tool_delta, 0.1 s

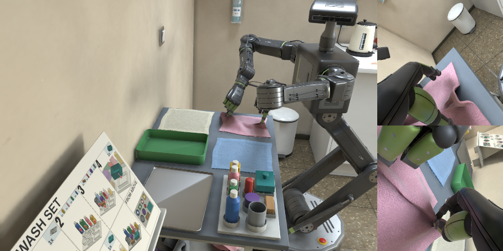R 205 755 1544, -43 90 9, -18 1 -98, 0, tips 16 44 122, 16 60 124, 7 45 63, -10 43 56, -22 42 51. L 369 757 1513, -20 98 4, -17 1 -99, 96, tips 14 11 123, 24 -104 125, 6 -103 126, -10 -40 66, -22 -39 58. Base. Camera 818, 0 47 88, 100 -1 0

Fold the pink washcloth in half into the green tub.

R500500500500500500501t505530483i505468483m500500500r500500500l501499501 L500500502500500500479t501484501i500512500m500511500r500501500l500500501 B500500500
